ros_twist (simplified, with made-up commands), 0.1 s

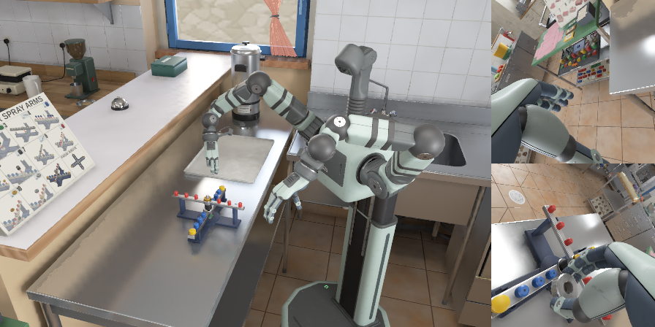R 461 -328 166, -1 1 -100, 37 93 0, 26, tips 12 20 104, 20 58 105, 5 59 105, -8 36 46. L 494 267 354, 0 0 -100, -100 0 0, 81, tips 13 10 103, 18 -89 104, 3 -89 105, -11 -90 102. Base. Camera 975 1039 1005, -38 -79 -49, -90 43 0

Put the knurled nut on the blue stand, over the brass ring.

right_twist: {linear: {x: 0.139, y: 0.178, z: -0.005}, angular: {x: -0.03, y: 0.05, z: 0.71}}
right_gripper: {position: 0.011}
right_thumb: {thumb_x: 0.000, thumb_y: 0.000, thumb_z: 0.000}
right_index: {index_x: 0.000, index_y: 0.000, index_z: 0.000}
right_middle: {middle_x: 0.000, middle_y: 0.000, middle_z: 0.000}
right_ring: {ring_x: 0.000, ring_y: 0.000, ring_z: 0.000}
left_twist: {linear: {x: 0.000, y: 0.000, z: 0.000}, angular: {x: 0.00, y: 0.00, z: 0.00}}
left_gripper: {position: 0.081}
left_thumb: {thumb_x: 0.000, thumb_y: 0.000, thumb_z: 0.000}
left_index: {index_x: 0.000, index_y: 0.000, index_z: 0.000}
left_middle: {middle_x: 0.000, middle_y: 0.000, middle_z: 0.000}
left_ring: {ring_x: 0.000, ring_y: 0.000, ring_z: 0.000}
cmd_vel: {linear: {x: 0.000, y: 0.000}, angular: {z: 0.00}}
